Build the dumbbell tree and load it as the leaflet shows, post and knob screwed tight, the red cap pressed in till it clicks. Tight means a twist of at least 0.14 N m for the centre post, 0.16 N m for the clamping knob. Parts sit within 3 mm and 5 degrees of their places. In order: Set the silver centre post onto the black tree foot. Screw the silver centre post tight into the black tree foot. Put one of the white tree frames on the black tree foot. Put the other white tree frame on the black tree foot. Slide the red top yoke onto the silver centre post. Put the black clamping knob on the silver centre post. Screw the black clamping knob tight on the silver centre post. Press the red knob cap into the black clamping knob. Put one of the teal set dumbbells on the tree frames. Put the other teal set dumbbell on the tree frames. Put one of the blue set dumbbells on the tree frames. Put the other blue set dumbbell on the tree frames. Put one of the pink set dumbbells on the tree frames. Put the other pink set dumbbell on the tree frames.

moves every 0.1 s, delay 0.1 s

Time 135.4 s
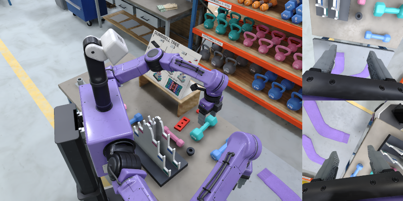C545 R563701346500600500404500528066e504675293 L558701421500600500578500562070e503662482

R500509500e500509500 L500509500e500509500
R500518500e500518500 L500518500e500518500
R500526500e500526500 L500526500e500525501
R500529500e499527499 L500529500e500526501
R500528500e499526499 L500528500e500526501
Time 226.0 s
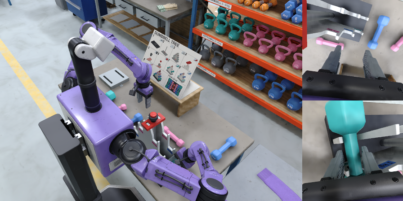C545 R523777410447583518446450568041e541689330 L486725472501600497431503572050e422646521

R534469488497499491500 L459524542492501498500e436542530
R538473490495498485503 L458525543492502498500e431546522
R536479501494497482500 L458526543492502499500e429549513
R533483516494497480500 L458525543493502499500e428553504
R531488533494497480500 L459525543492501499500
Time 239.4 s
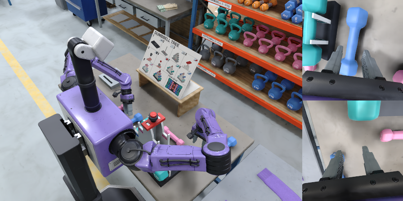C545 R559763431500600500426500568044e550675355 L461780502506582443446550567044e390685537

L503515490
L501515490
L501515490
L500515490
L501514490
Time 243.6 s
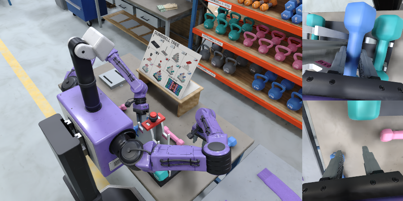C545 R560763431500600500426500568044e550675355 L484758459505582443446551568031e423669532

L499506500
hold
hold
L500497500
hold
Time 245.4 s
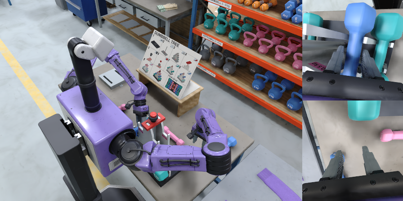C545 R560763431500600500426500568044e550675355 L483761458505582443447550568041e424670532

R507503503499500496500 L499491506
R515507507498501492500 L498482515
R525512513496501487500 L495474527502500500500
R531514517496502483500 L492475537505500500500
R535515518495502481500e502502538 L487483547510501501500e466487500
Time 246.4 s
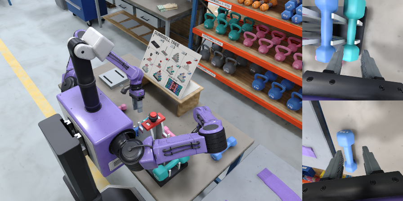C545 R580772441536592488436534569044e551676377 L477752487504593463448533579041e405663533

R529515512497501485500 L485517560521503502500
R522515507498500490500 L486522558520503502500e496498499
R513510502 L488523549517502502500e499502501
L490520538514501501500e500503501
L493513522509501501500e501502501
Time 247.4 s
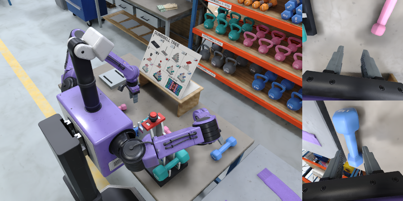C545 R592779445554582482446550567044e549682390 L469763519500600499452501588041e400662532

R509508498
R511511497
R510512498
R509513498
R508513497
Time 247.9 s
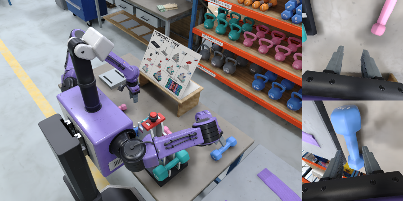C545 R596783445554582482445550567044e549685391 L470763519500600499452501588041e400662532

R508512497e501512499
R508512497
R509512497
R508513497
R508513497
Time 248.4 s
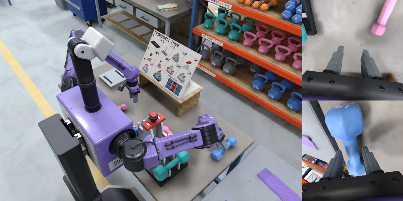C545 R600789443554582482446550567044e549690392 L470763519500600499452501588041e401662532

R508512498
R506508499
hold
hold
hold
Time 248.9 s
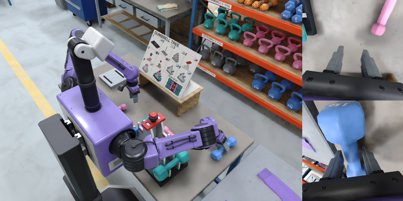C545 R603793442554582482445550567044e549694393 L470763519500600499452501588041e401661532

R500500500501500500471
hold
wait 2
R499493499
R497480498
R494471495500504499500
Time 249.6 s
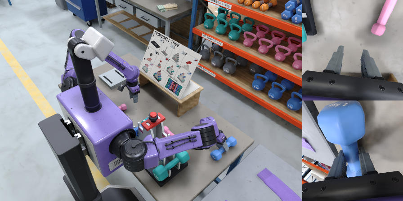C545 R603793442554582483445550567030e549693392 L470763519500600499452501588041e401662532

R490469493500510499500e502480493
R485472491500516499500e500487499 Le500500500
R484477490500520499500
R484480489500522499500
R482483487499523500500
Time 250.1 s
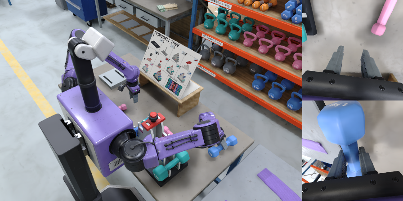C545 R598783439550583474458549576030e549686390 L470763519500600499452501587041e401662532

R480482486500523500500
R479481486500522499500
R479481486500522499500e499489501
R479481487499522499500e499491501
R479482488499523500500
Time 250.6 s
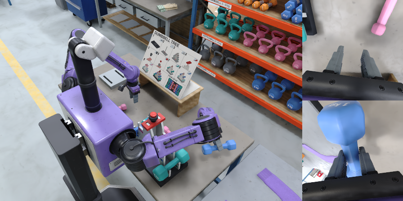C545 R589777433538583458487549586030e548681391 L470763519500600499452501588041e401662532

R479482488499523500500
R478483489500522500500
R478482490500522499500
R478483490499522499500
R478483490499523499500e498489499
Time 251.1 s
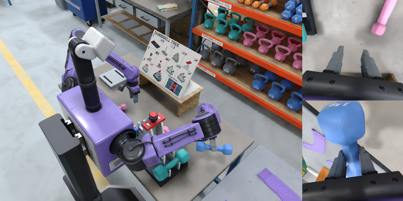C545 R580771427520583448518550585030e548675391 L470763519500600499452501588041e401662532

R479484491499523500500
R479485492500522500500
R480485493500522500500
R479486494500522500500
R480485495499523500500e499491494
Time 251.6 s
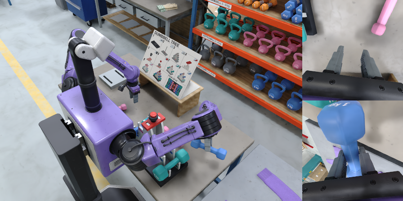C545 R570765423501583444546550573030e547671390 L470763519500600499452501588041e400662532

R479486495499523500500
R480486496500523500500
R480487496500522500500
R480486496500522500500e495483497
R479487497499522500500e491479502
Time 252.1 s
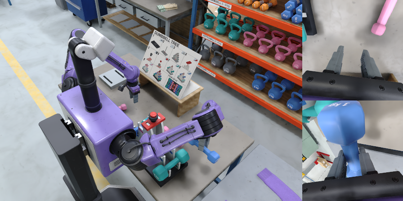C545 R561761421481583447569550552030e546666387 L470763519500600499452501588041e400662532

R479487498499522500500e488476505
R479488498500522500500e486475507
R480488498500523500500e485475506
R480488498500523500500e484476507
R480488498499523500500e483476507
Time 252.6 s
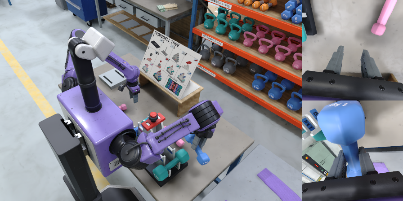C545 R552757420463582457583550525030e542656388 L470763519500600499452501588041e400662532

R480489498500522500500e482477508
R479489498500522500500e482478507
R477489498500522500500e480478507
R475489498499522500500e478478507
R475490497499522500500e478479506
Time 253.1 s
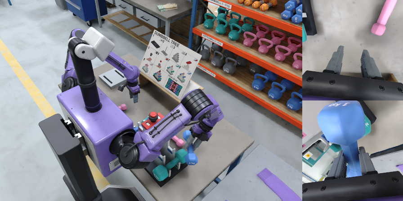C545 R543754419450582473586550494030e534646390 L470763519500600499452501588041e401662532

R475490497500522500500e479481503
R475490497500522500500e479481501
R475491497500522501500e483483495
R475492497500522501500e486485492
R475492497500522501500e484485493
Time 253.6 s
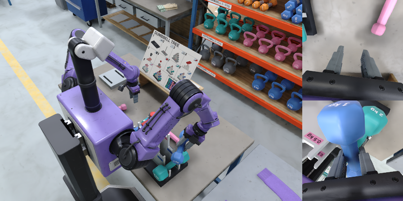C545 R531751418444583492579550464030e524637391 L470763519500600499452501588041e401662532

R475492497500522500500e482485493
R477493498499522500500
R480494499499522500500
R482498501500519501500
R481505504500512501500
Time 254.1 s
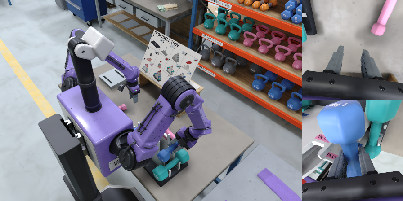C545 R521749418445583512561549438030e517630387 L470763519500600499452501588041e401661532

R483507505500506501500
R489504503 L500500500
hold
R499497500
hold
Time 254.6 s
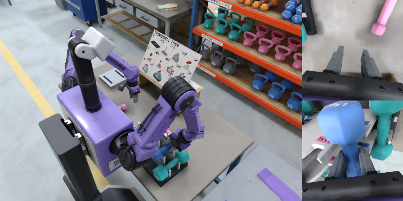C545 R515751419446582518553550431030e517630386 L470763519500600499452501588041e401661532

hold
R498504501
R496510503501499500500
R496514503
R498514501
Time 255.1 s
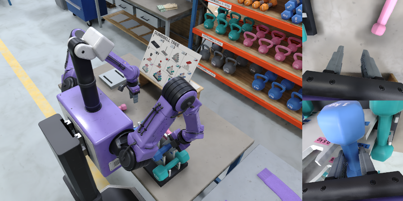C545 R514753420446582518554550432030e519631387 L470763519500600499452501588041e401661532

R499512500
R499510499
R500508500
R500506499
hold
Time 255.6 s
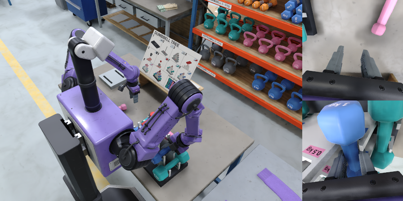C545 R513760420446582518554550432030e524635390 L470763519500600499452501588041e401661532

hold
hold
hold
R501497499500500500500
hold
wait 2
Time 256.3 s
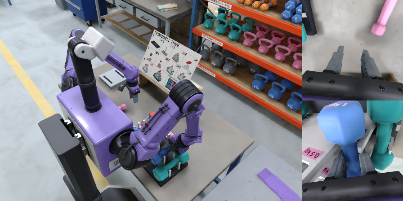C545 R514761420446582518554550432030e525636390 L470763519500600499452501588041e401661532

hold
R499500501500500500510
hold
R499500500
hold
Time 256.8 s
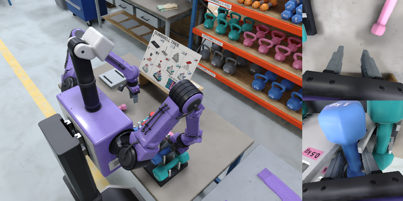C545 R513761420446582518554550432040e525636390 L470763519500600499452501588041e401661532

hold
hold
R506491498
R514481496501500500500
R524473497502498499500
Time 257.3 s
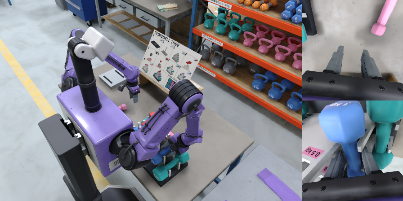C545 R515759420446582518554550432040e524636390 L470763519500600499452501588041e401661532

R531473500503495499500
R534480505504490497500
R535489510506485496500
R535495514508482496500
R536497517509481496500
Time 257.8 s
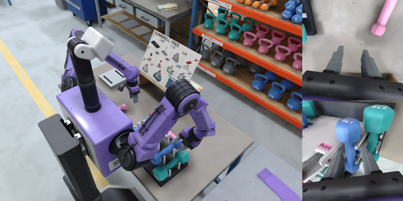C545 R529750421447583516564552444040e521632386 L470763519500600500452501588041e401661532

R535498517509481495500
R532499518509481495500
R527502521509481494500
R522506526509481495500
R512513533509481495500
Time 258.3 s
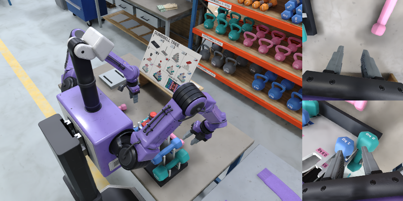C545 R543750429449585512581552474040e528638389 L470763519500600500452501588041e401661532

R504518537509481495500
R497521535509481494500
R493521531510481494500
R489522528510481495500
R488523527510481495500
